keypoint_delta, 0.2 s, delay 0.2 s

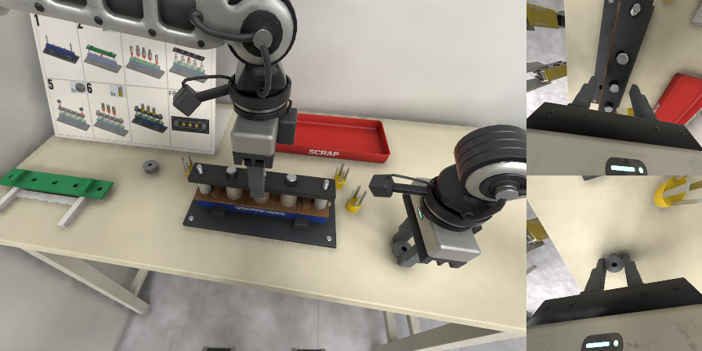R 236 384 169, 0 100 0, 16 0 99, 31. L -4 281 248, 0 100 0, 15 0 99, 58. Base. Head 1 49. Camera 1250, 0 76 65, 100 0 0

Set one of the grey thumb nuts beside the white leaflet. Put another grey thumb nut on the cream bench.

R500500500505500529495500470 L500510500500500500500500500 B500500500
